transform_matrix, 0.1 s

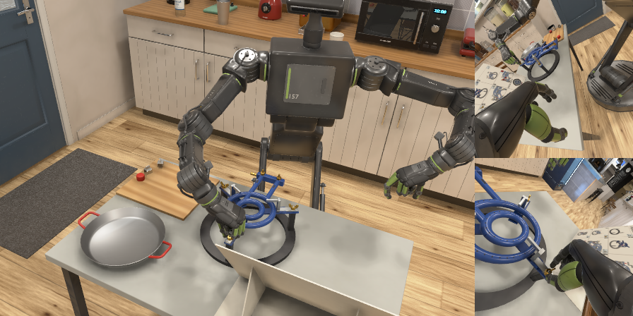R 584 -218 120, 0 -1 -100, 8 100 -1, 5, tips 15 32 125, 16 61 125, 6 43 75, -10 40 66, -21 39 60. L 396 299 165, -5 -1 -100, -1 100 -1, 66, tips 15 -6 124, 23 -87 125, 6 -87 125, -10 -40 66, -22 -39 60. Base. Camera 1455 -161 967, -83 -5 -56, -8 100 3
right matrix: -0.997 0.081 0.001 0.584 0.081 0.997 -0.006 -0.218 -0.002 -0.006 -1.000 0.120; gripper: 0.005; thumb: 0.015 0.032 0.125; index: 0.016 0.061 0.125; middle: 0.006 0.043 0.075; ring: -0.010 0.040 0.066; little: -0.021 0.039 0.060
left matrix: -0.999 -0.008 -0.045 0.396 -0.008 1.000 -0.008 0.299 0.045 -0.007 -0.999 0.165; gripper: 0.066; thumb: 0.015 -0.006 0.124; index: 0.023 -0.087 0.125; middle: 0.006 -0.087 0.125; ring: -0.010 -0.040 0.066; little: -0.022 -0.039 0.060
base: 0.000 0.000 0.000

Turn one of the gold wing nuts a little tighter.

right matrix: -0.994 0.112 0.001 0.583 0.112 0.994 -0.007 -0.218 -0.001 -0.006 -1.000 0.120; gripper: 0.004; thumb: 0.015 0.033 0.124; index: 0.016 0.061 0.126; middle: 0.006 0.044 0.075
left index: 0.024 -0.088 0.126; middle: 0.006 -0.088 0.125; ring: -0.010 -0.040 0.065; little: -0.021 -0.039 0.059
